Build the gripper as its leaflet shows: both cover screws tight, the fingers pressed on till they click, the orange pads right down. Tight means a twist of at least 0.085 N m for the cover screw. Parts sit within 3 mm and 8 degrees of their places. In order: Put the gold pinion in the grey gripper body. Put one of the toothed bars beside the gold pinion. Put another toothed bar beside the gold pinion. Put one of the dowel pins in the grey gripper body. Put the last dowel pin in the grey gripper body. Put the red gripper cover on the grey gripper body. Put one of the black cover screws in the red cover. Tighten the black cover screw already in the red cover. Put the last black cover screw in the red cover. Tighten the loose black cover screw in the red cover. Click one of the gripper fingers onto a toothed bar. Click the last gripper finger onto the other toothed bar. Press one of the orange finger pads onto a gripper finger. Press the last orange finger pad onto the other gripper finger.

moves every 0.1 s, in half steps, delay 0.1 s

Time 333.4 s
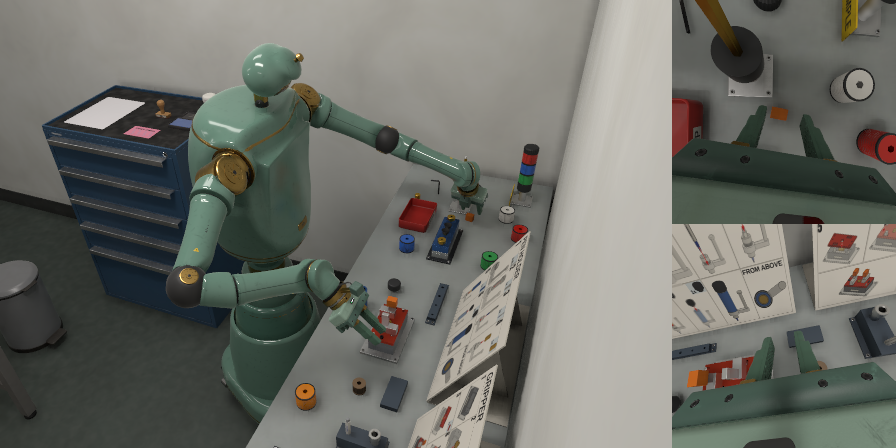C536 R518750481569567472463500407029e413699474 L608777649526588539583500444048e535716667

L499526509500498500500
L500526504
L499524502
L500518500
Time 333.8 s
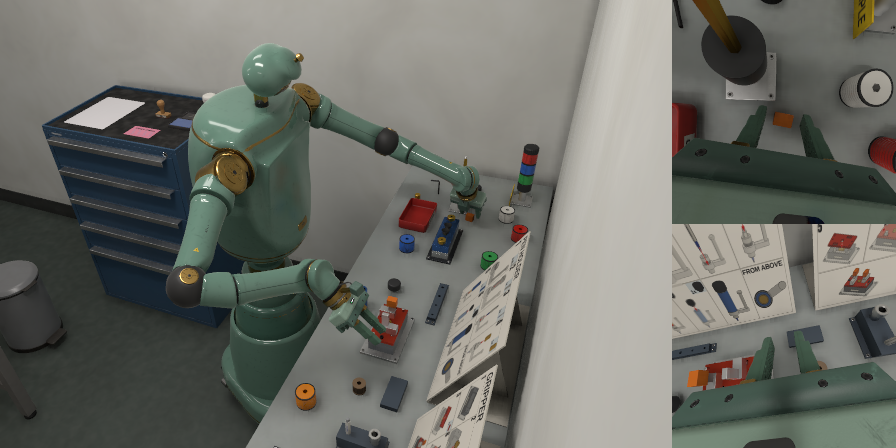C536 R518750482569567472463500407029e413699474 L608782650526588539583500445048e534717666

L499512502
L500506500
hold
hold
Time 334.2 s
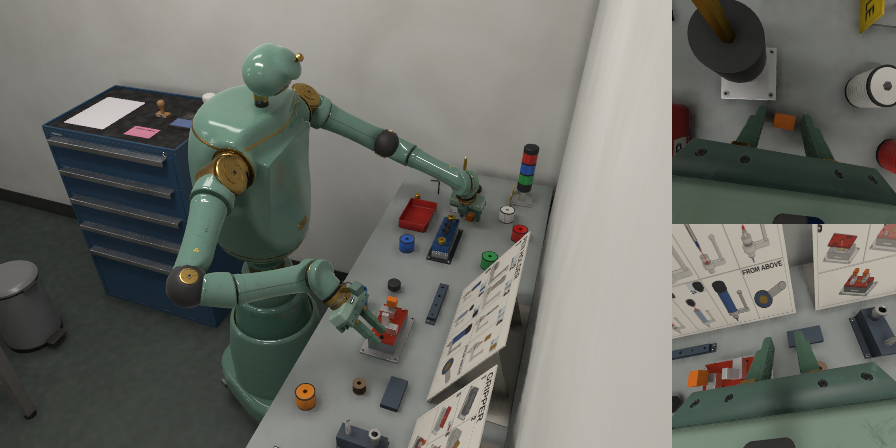C536 R518750482569567472463500407029e413699474 L608786651526588539583500445048e534718664

hold
L497498501500500500460
L497498501500500500460
L500500500500500500461
L500500500
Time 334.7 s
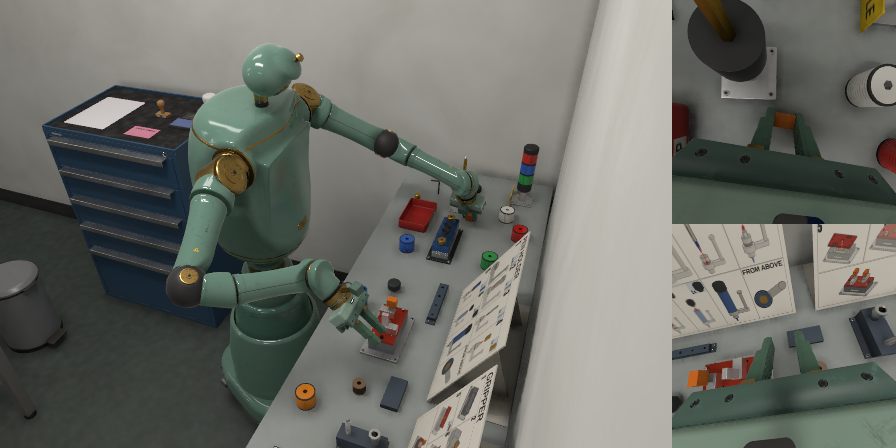C536 R518750482569567472463500407029e413699474 L608785651526588539583500445025e534718664

L500496500
L499492502
L499484502
L500474500
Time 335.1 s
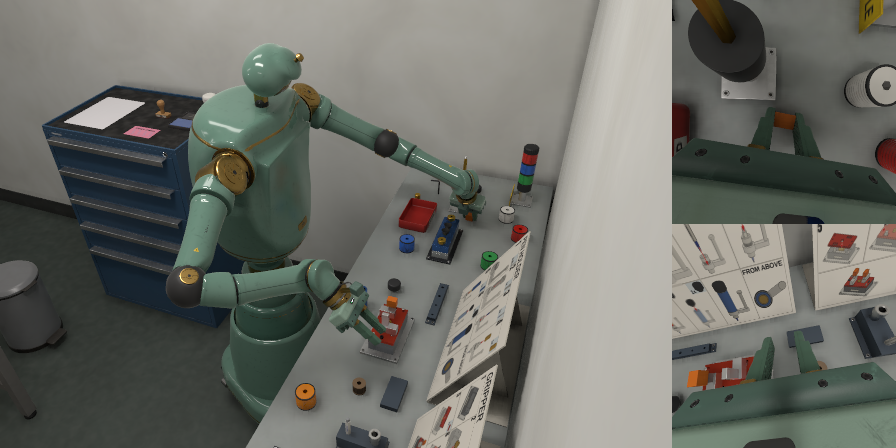C536 R518750482569567472463500407029e413699474 L608785651526588539583500445025e534718665

L500468500
L500470500
L499478502
hold
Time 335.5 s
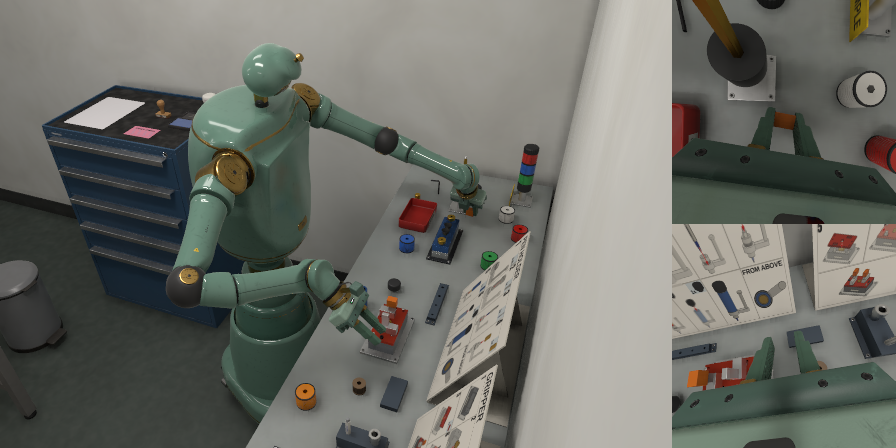C536 R518750482569567472463500407029e413699474 L608779650526588539583500445025e534716668

hold
hold
hold
L501478498
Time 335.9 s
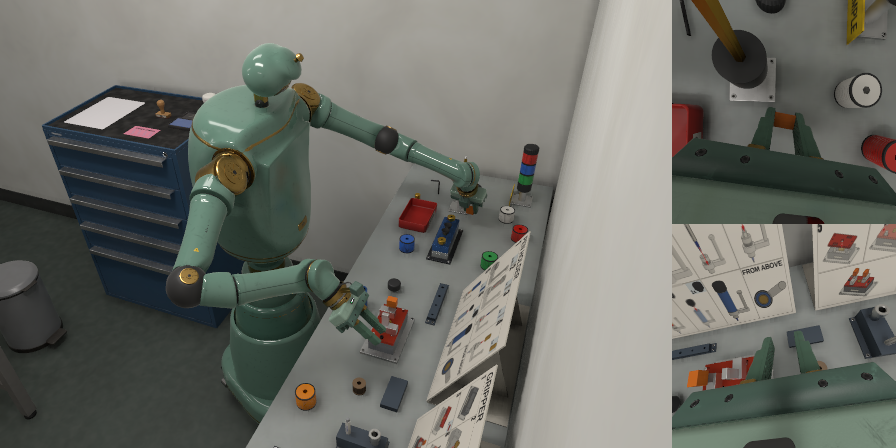C536 R518750482569567472463500407029e413699474 L608778651526588539583500445025e534716668

L501454494
L496428491
L485412486
L466414479500498500500e505486522
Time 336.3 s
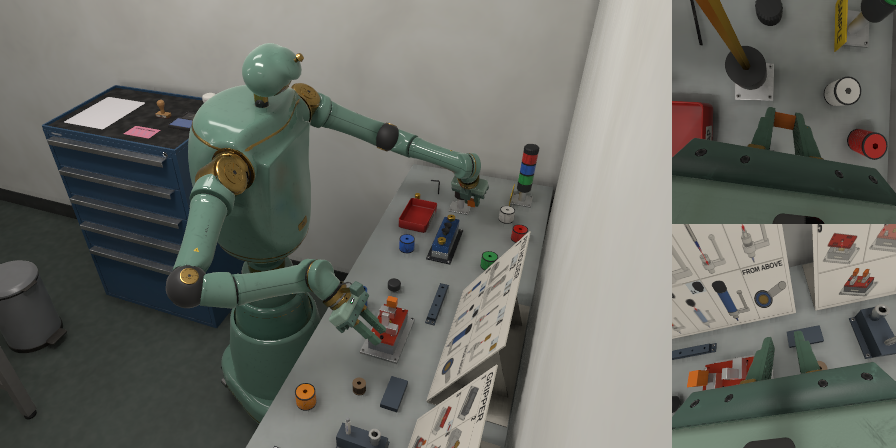C536 R518750482569567472463500407029e413699474 L607764648526588539583499444025e535714671

L447424472502496501500
L428440468501496503500
L416454465501496503500e499494521
L409466461501494503500e512464526
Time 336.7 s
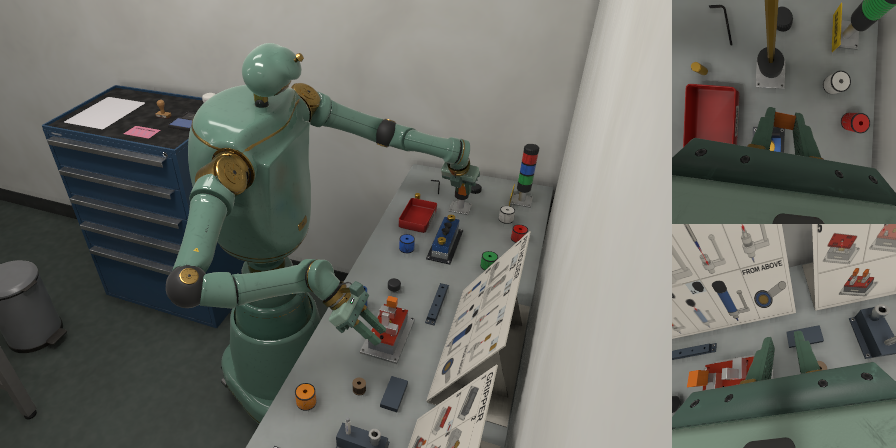C536 R518750481569567472463500407029e413699474 L596752642526588539584499446025e535713675

L411472462502494504500e522436525
L423482472e522436518
L442488481500496504500e515448509
L469494490
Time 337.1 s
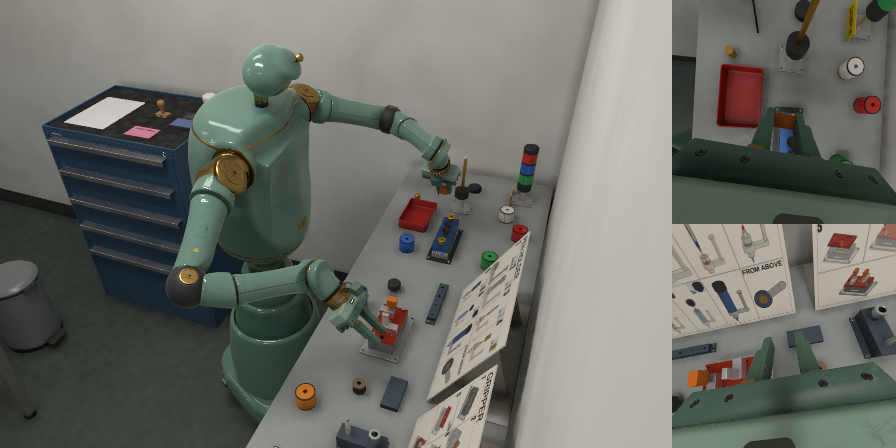C536 R518750481569567472463500407029e413699474 L579747635526588540585499448025e538704680

L488496497
hold
hold
L500500500
B500497500
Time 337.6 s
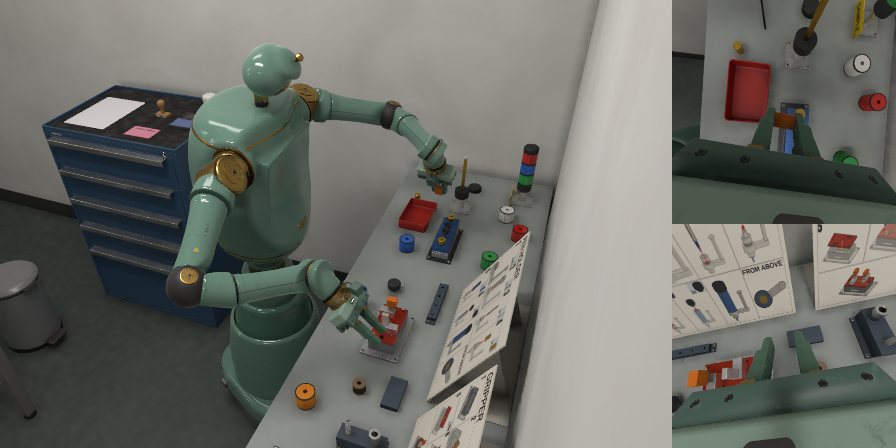C536 R518750482569567472463500407029e413699474 L577747635524588540586500449025e539700681

B500492500
B500486500
B500481500
B499476500
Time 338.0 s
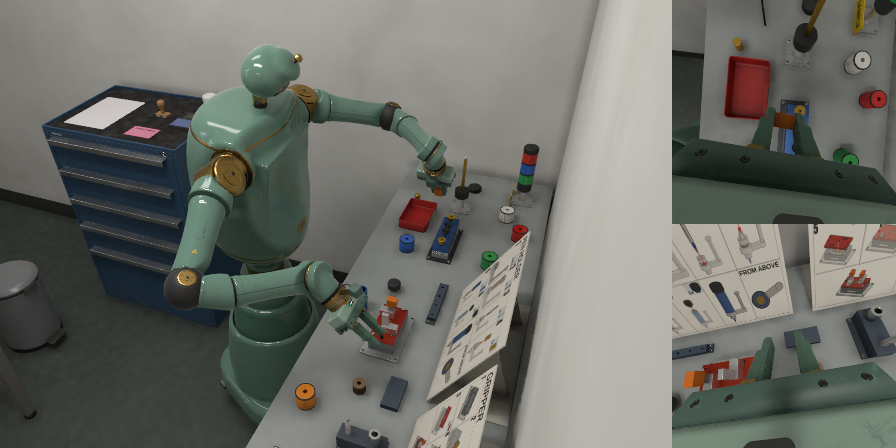C536 R517750478569567472463500407029e411699469 L575747631524588540586500449025e537700676

B499470500
B499465500
B499461500
B499457500
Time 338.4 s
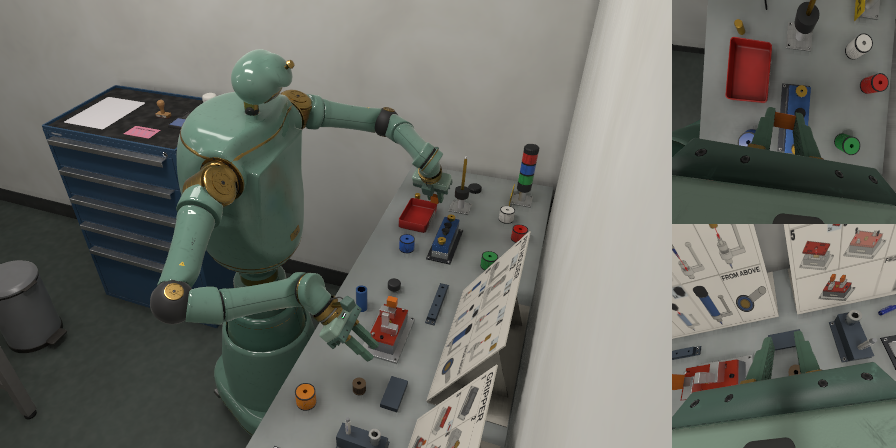C536 R511750465569567472463500407029e406699456 L570747619524588540586500449025e531700662

B499453500
B499449500
B499446500
B499445500
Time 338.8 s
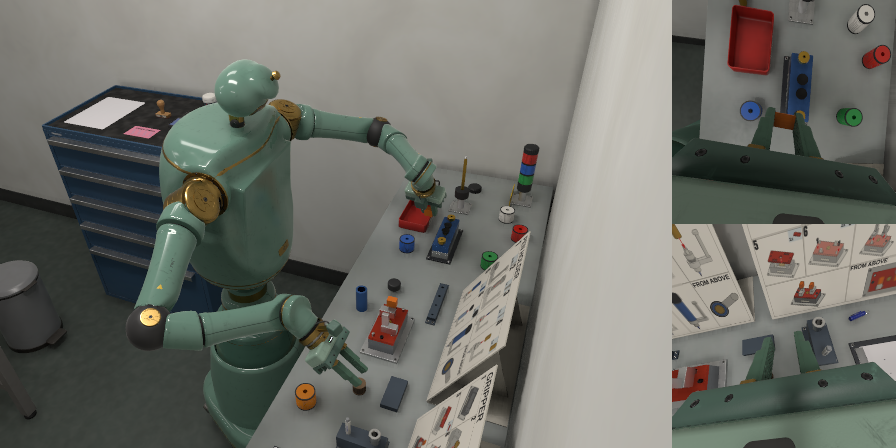C536 R505750449569567472463500407029e400698441 L563747602524588540586500449025e525700648

B499443500
B499441500
B499441500
B498441500
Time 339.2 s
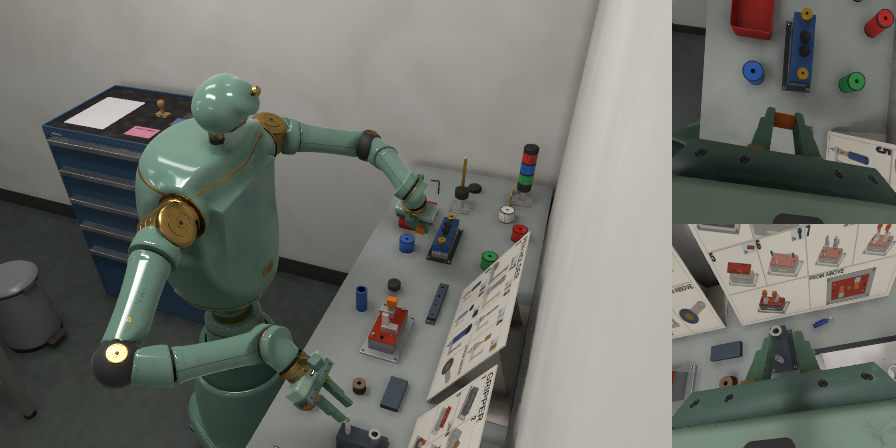C536 R495750427569567472463500407029e391698419 L554747580524588540586500449025e516700626

B498441500
B499442500
B499444499
R500500500 B499447500
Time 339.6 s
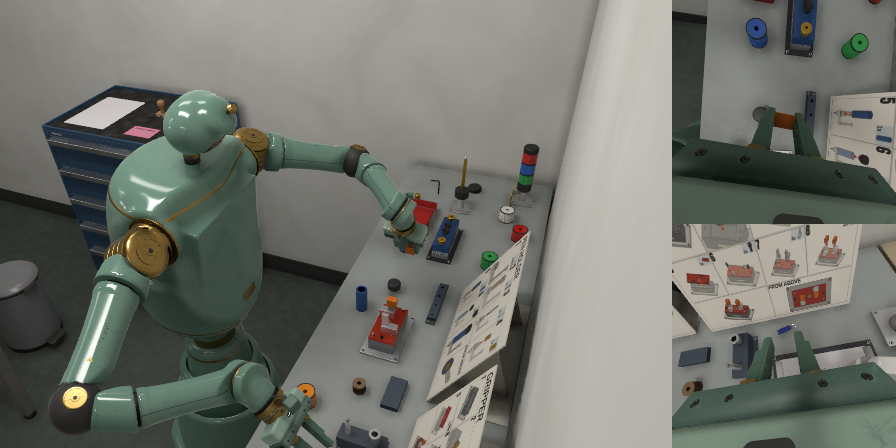C536 R484750401569567472463500407029e378698390 L543747554524588540586500449025e504700597

B499450500
B499452500
B499456500
B499460500
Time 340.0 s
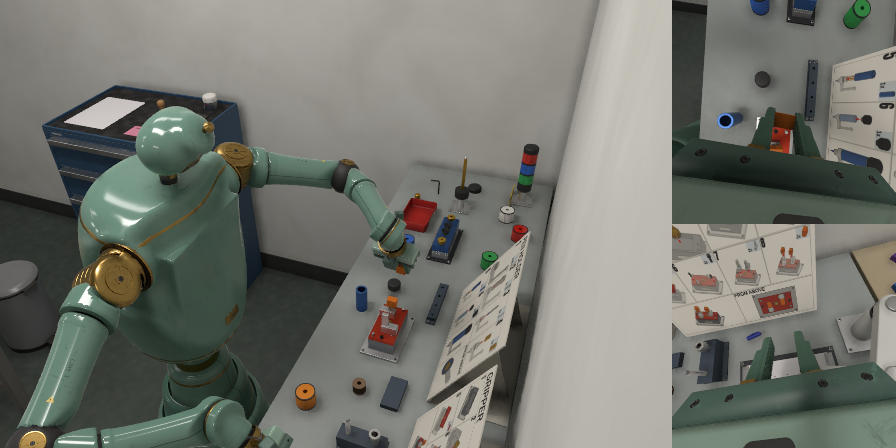C536 R476750381569567472463500407029e371698372 L535747534524588540586500449025e496700578

B499465500
B499470500
B500475500
B500480500
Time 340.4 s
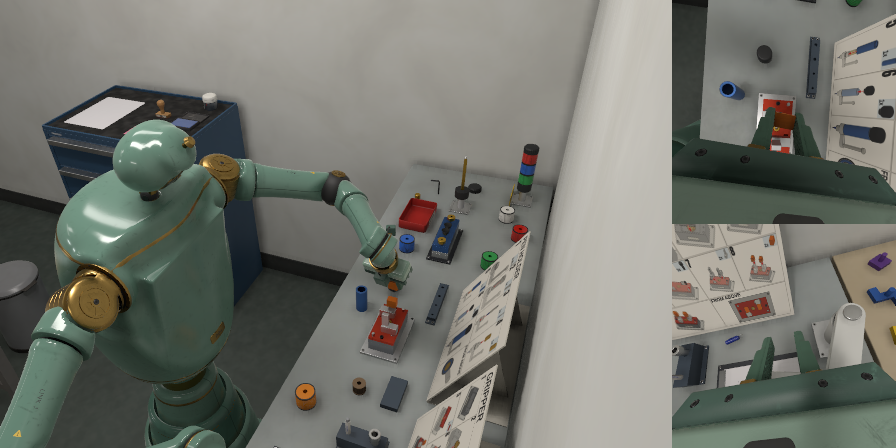C536 R471750369569567472463500407029e366698362 L530747522524588540586500449025e492700569

B500486500
B500491500
hold
hold
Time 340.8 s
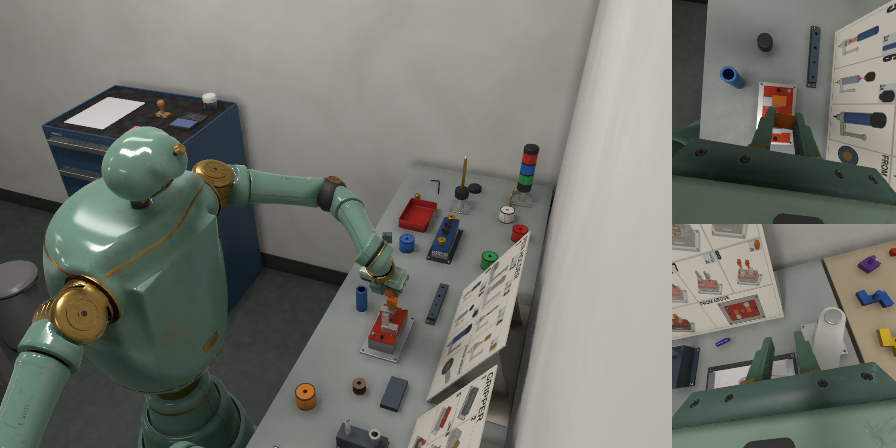C536 R469750363569567472463500407029e364698355 L527747516524588540586500449025e490700562

hold
hold
hold
L492502486500496500500
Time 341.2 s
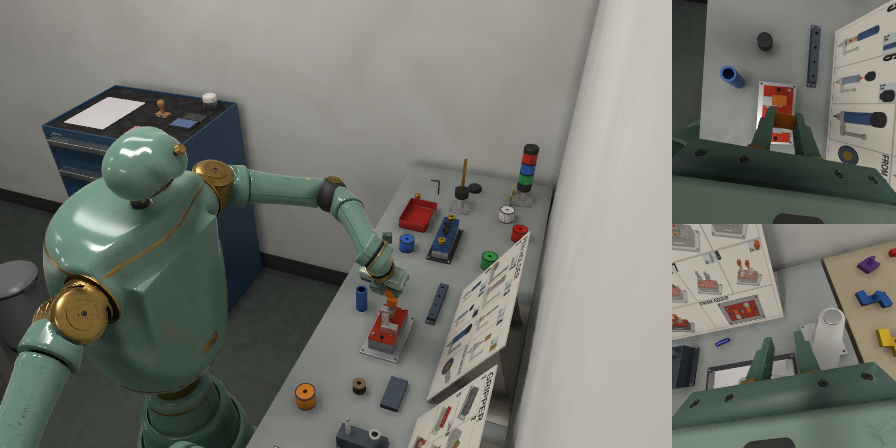C536 R469750363569567472463500407029e364698355 L527747516524588540586500449025e490700562

L483508471500490500500e512480472
L474516454500484500500
L470520446500482500500
L475524457502486501500
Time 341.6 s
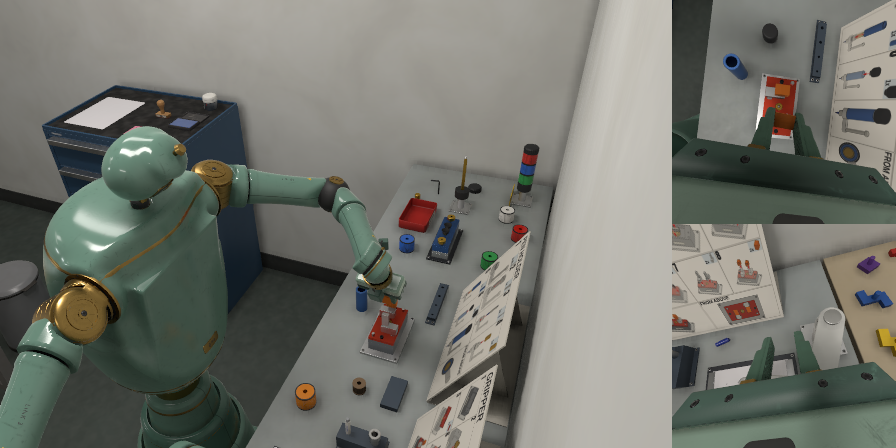C536 R469750363569567472463500407029e364698356 L524749509521588542590500456025e492697554

L485522474500492500500
L493514489
L497506498
L500500500
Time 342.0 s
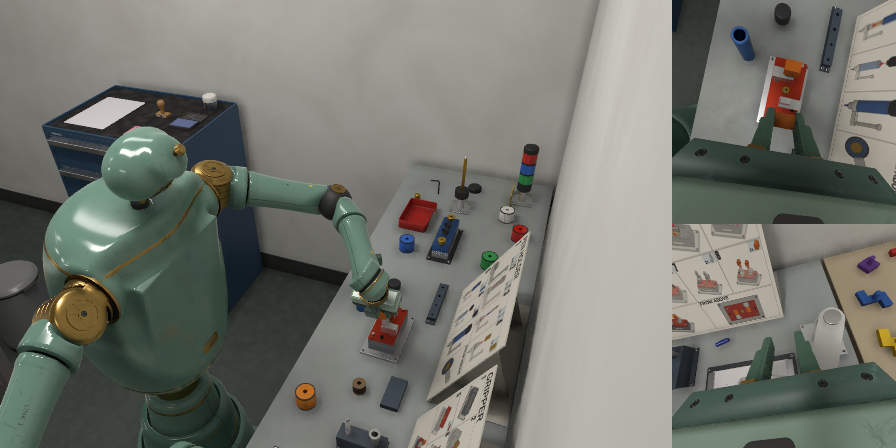C536 R469750363569567472463500407029e364698356 L521753504519588543592500461025e492699550

hold
hold
hold
L502502508
L507504519500498500500
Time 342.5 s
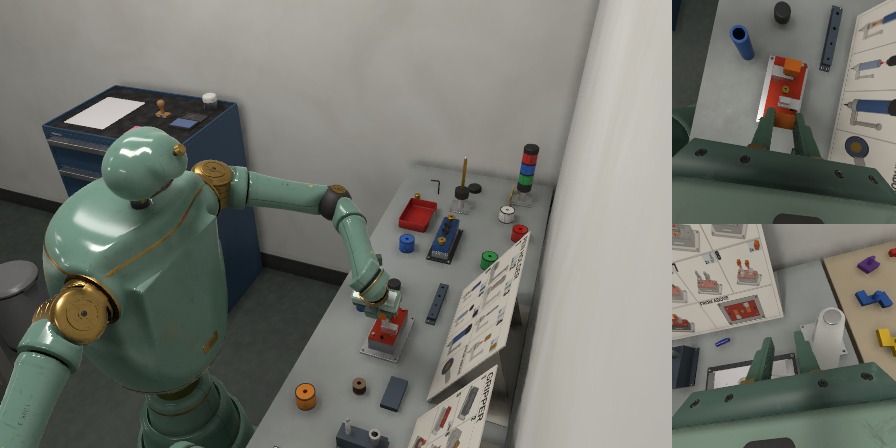C536 R469750363569567472463500407029e364698356 L521753504519588543592500461025e492699550

L513506529
L514508534
L509512527
L507514516
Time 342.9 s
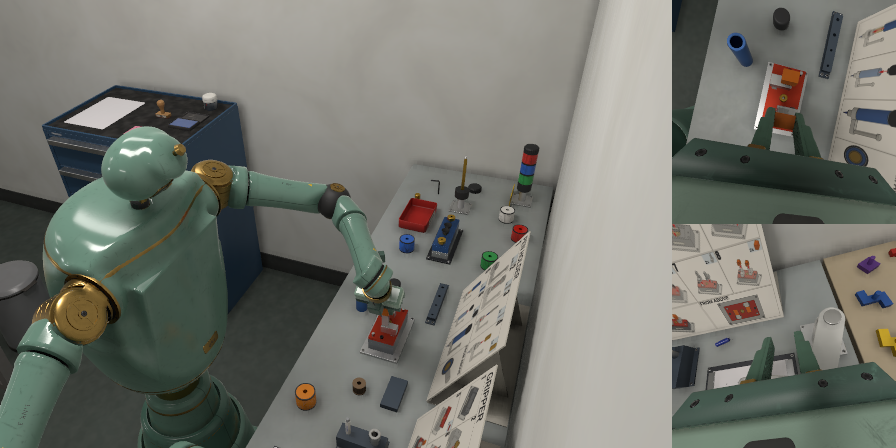C536 R469750363569567472463500407029e364698356 L523755509518588543592500462025e491700554

L503514507
L501512503
L499508502
L497506501
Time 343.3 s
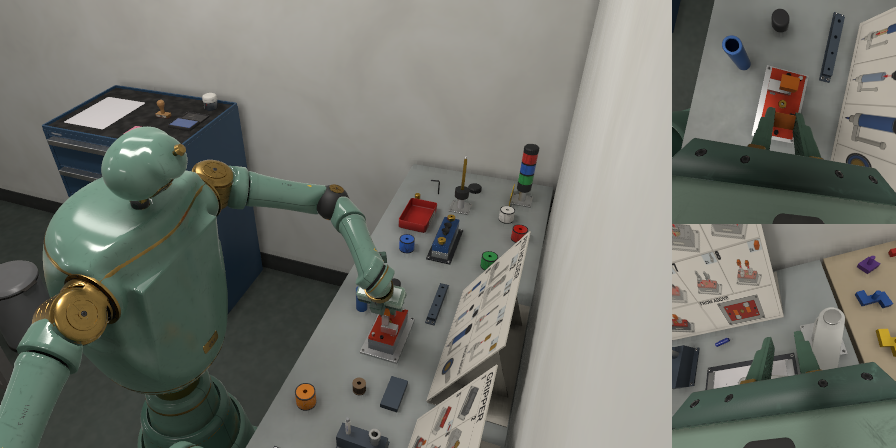C536 R469750363569567472463500407029e364698356 L524758512518588543592500462025e490702556

L500504500
hold
hold
hold
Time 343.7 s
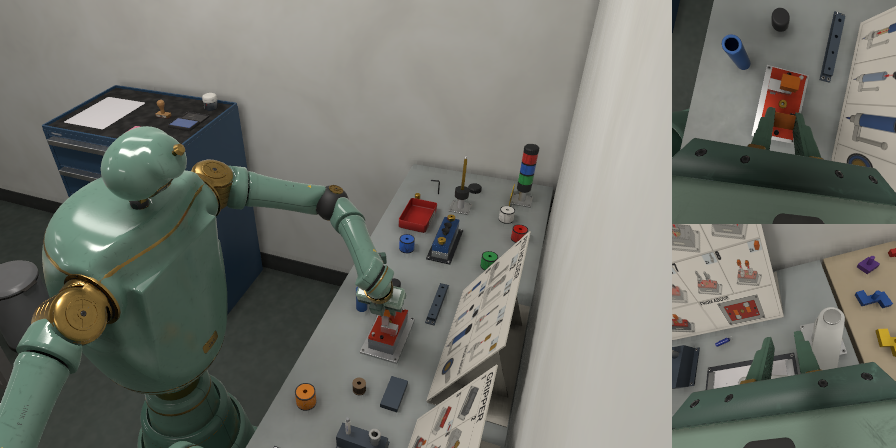C536 R469750363569567472463500407029e364698356 L524758512518588543592500462025e490702555

L499498502
L499494502
hold
L496498500
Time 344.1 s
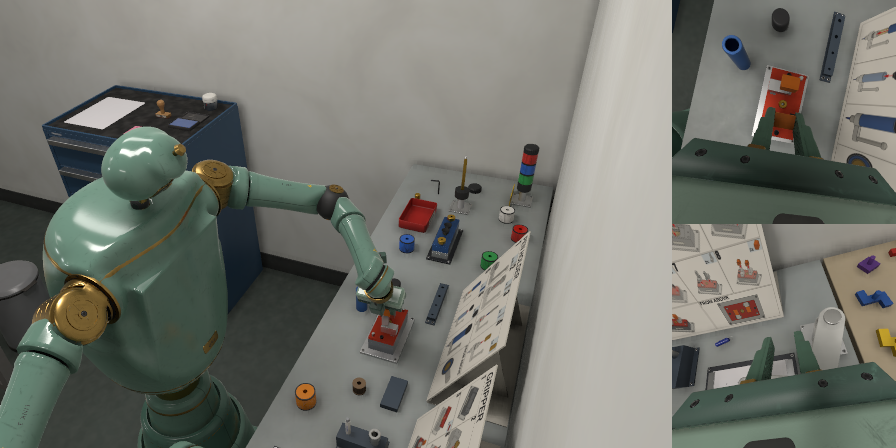C536 R469750363569567472463500407029e364698356 L524758512518588543592500462025e490702556

hold
L498502499
L500506500
L499508502
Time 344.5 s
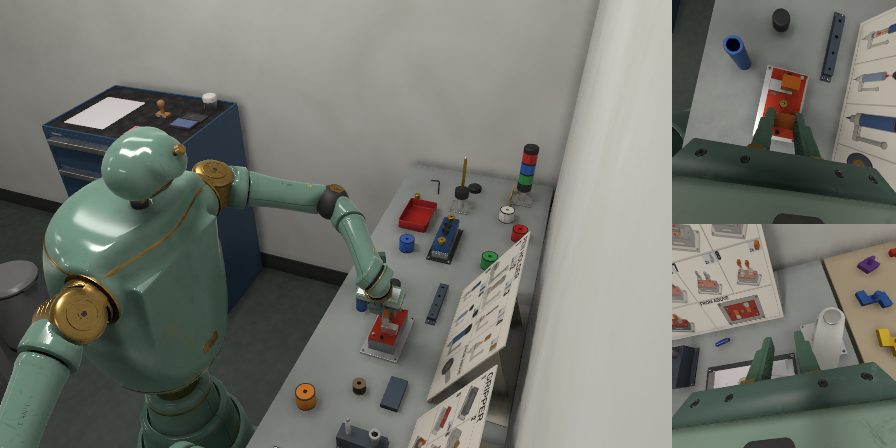C536 R469750363569567472463500407029e364698356 L524758512518588543592500462025e490702556

L499506502
L499506502
hold
hold
L499500502
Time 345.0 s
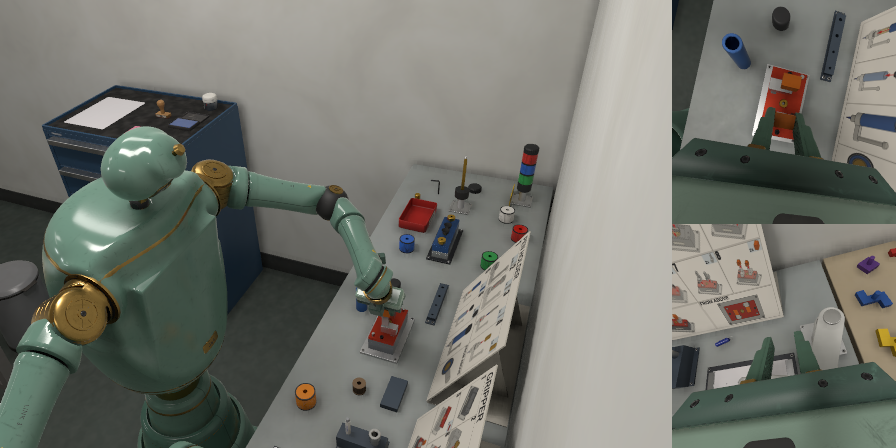C536 R469750363569567472463500407029e364698356 L524758511519588543592499462025e490703556

L501494503
L499490502
L497496501
hold
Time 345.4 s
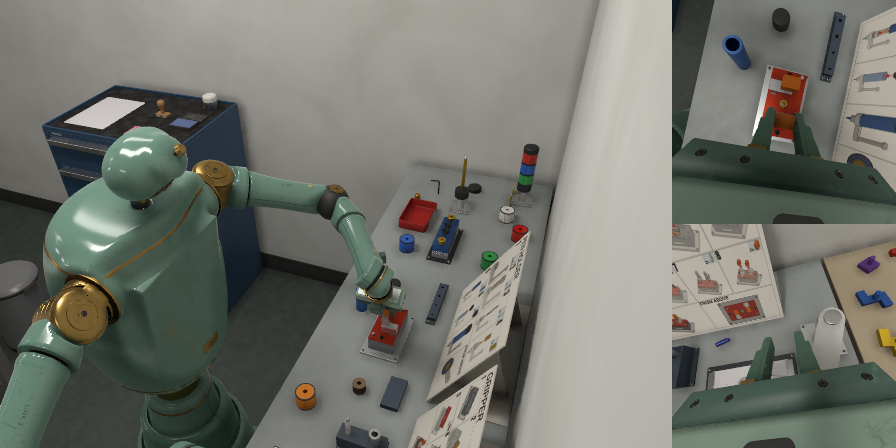C536 R469750363569567472463500407029e364698356 L524758512518588543592500462025e490702556

L498504499
L498506499
L499506502
L499506502
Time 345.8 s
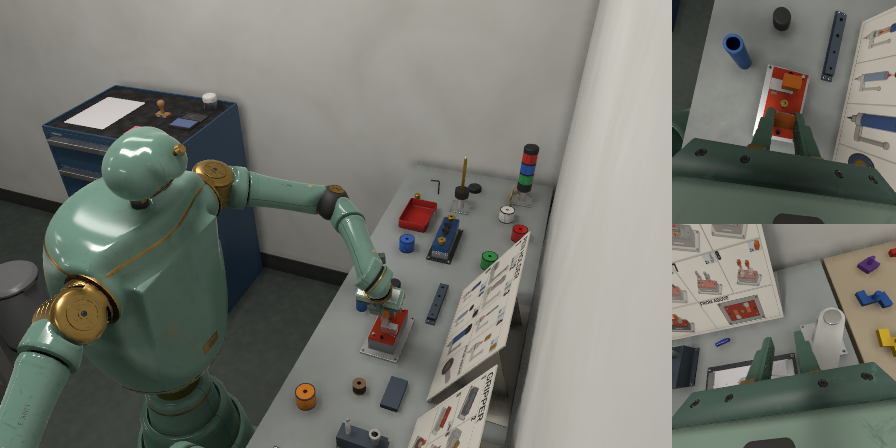C536 R469750363569567472463500407029e364698356 L524758512518588543592500462025e490702556

L500506500
hold
hold
L499504502
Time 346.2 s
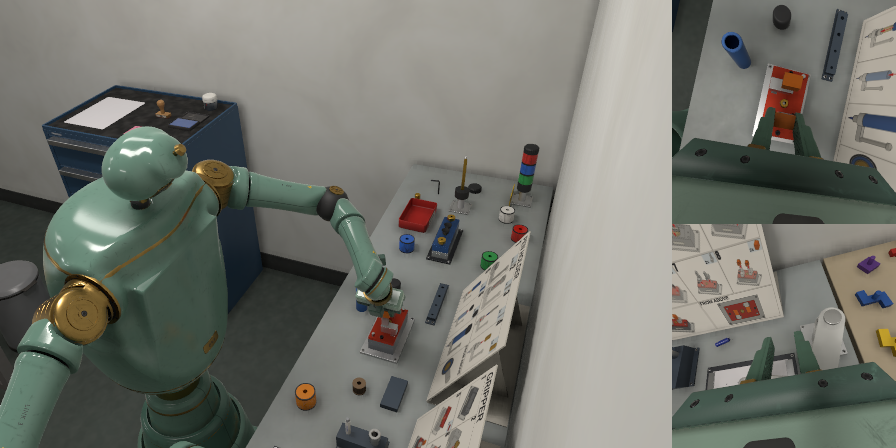C536 R469750363569567472463500407029e364698356 L524759512518588543592500462025e490703556

L499508502
L499512502
L500516500
L500516500e493518496
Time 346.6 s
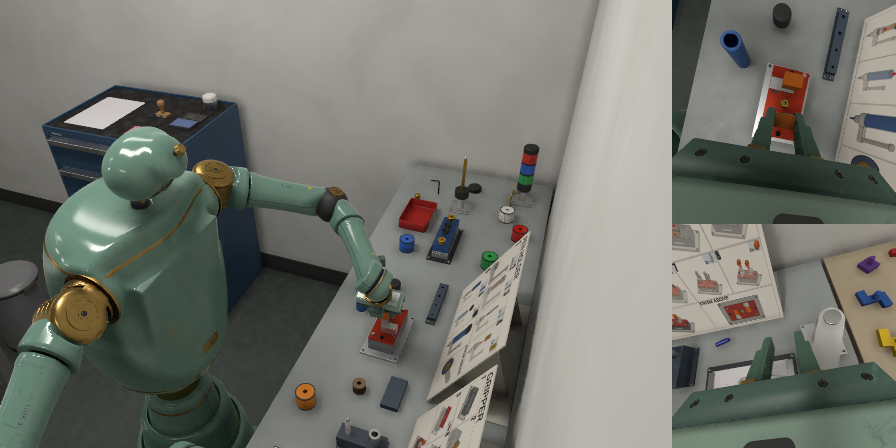C536 R469750363569567472463500407029e364698356 L524761512518588543592500462025e490705555

L499514502
L499510502
hold
L499510502
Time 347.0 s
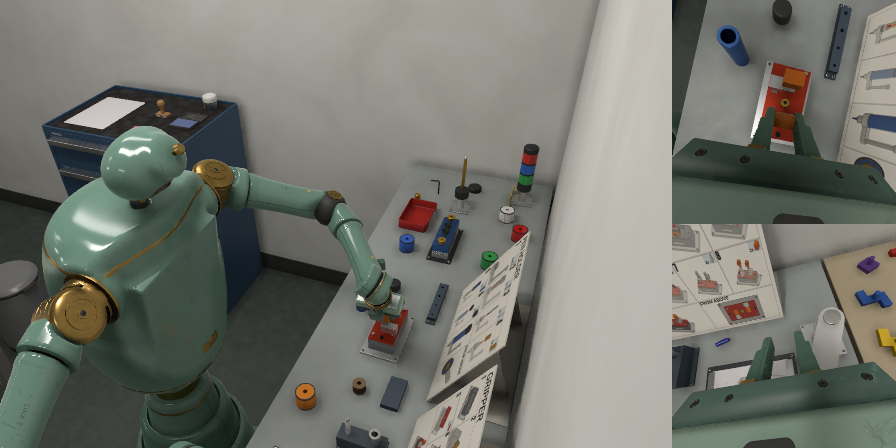C536 R468750363569567472463500407029e364698356 L524763512519588543592499462025e489706555

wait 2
L499506502
L499502502499498502514
L499502502499498502511
L499500502
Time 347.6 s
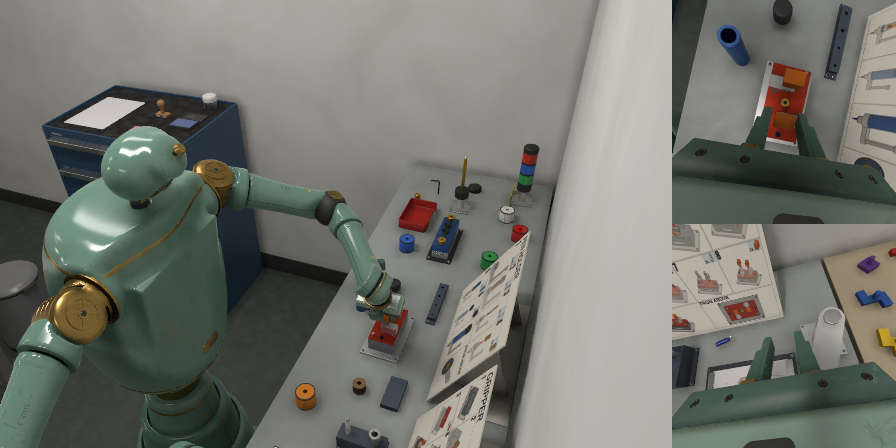C536 R469750363569567472463500407029e364698356 L524763512518588543593500462038e489706555

hold
L497496501
L500486500
L500470500
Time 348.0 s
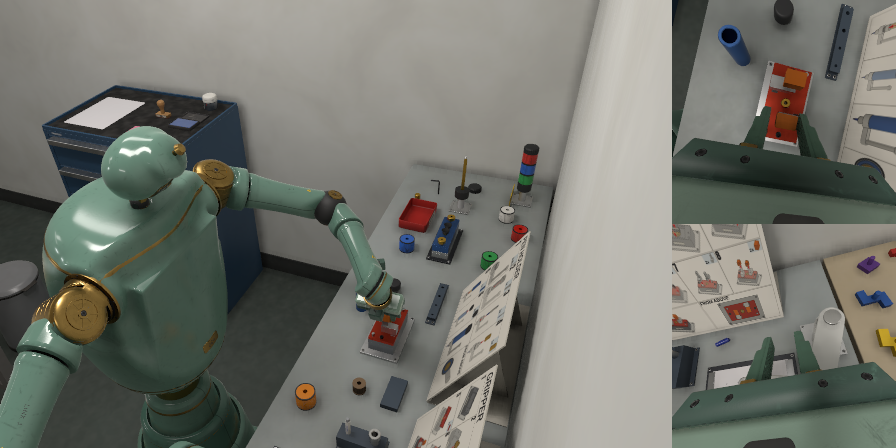C536 R469750363569567472463500407029e364698356 L524762512518588543593500462036e489706555

L497448501
L491434504
L469432512
L447440521502500501533
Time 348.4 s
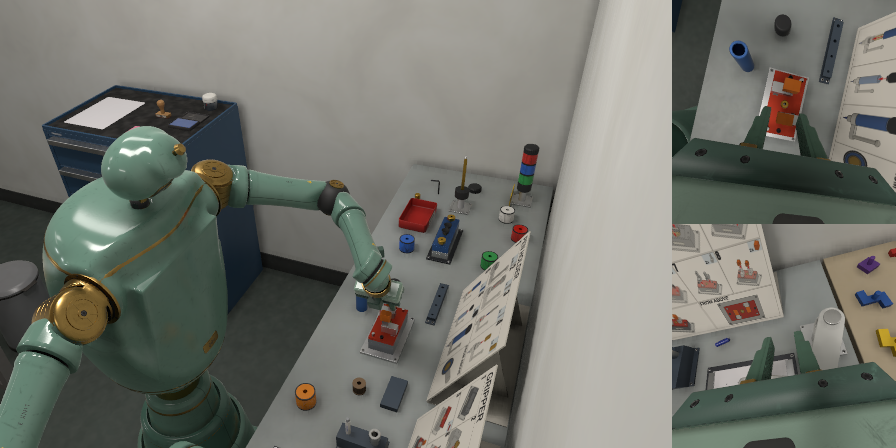C536 R469750363569567472463500407029e364698356 L521750513518588543593499462036e491696558

L428452529
L421462533
L430474530
L450482521
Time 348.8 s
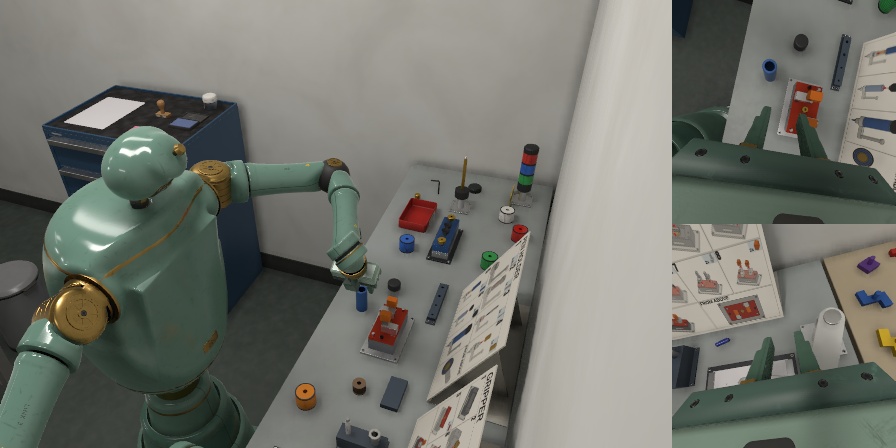C536 R469750363569567472463500407029e364698356 L506742519519588543592499462036e491686567

L472490511
hold
L497500501502500501500
hold
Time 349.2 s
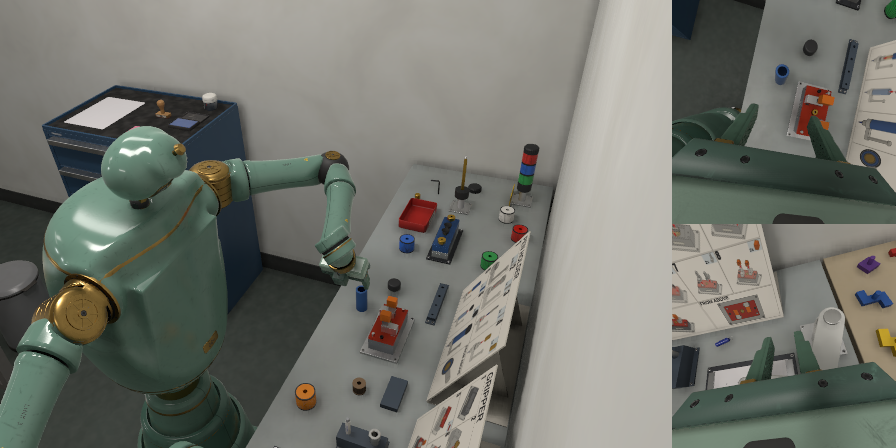C536 R469750363569567472463500407029e364698356 L503741520518588543593500462069e491684568

hold
hold
hold
hold
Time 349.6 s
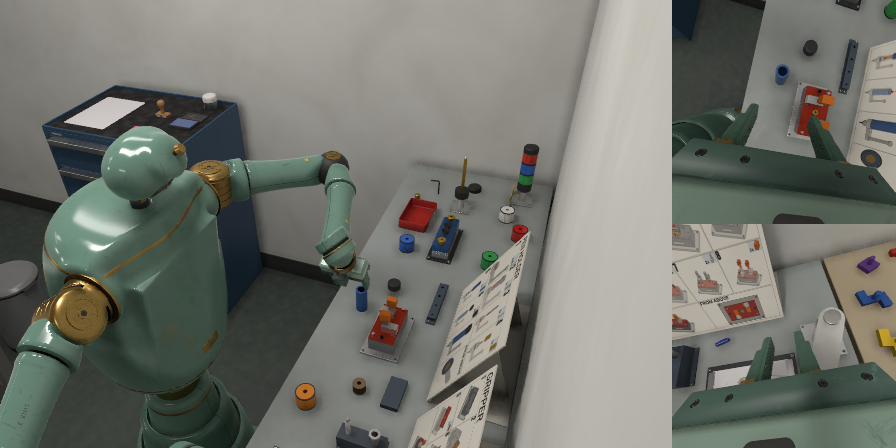C536 R469750363569567472463500407029e364698356 L503741520518588544593500462069e491684568

hold
hold
hold
hold
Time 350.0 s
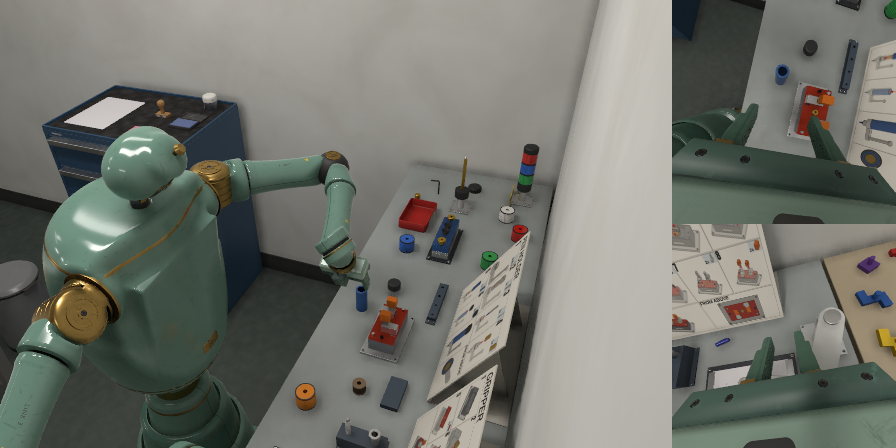C536 R469750363569567472463500407029e364698356 L503741520518588544593500462069e491684568

done
